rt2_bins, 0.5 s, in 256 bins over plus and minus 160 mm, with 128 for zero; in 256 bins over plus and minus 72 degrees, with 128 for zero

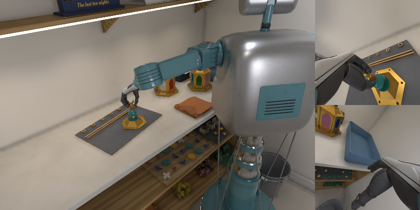R 399 -253 141, 0 0 -100, 100 0 0, 96, tips 15 -12 123, 21 106 124, 4 106 125. L 207 604 130, 0 0 -100, -23 -97 0, 23, tips 15 -27 124, 21 -66 125, 4 -66 126. Base. Camera -878 512 733, 87 -4 -50, -8 -100 -6

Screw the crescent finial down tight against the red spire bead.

0 128 128 128 128 128 128 0 128 128 128 128 128 128 128 128 128 128 130 129 128 128 226 194 128 128 128 128 128 128 128 128 128 128 128 128
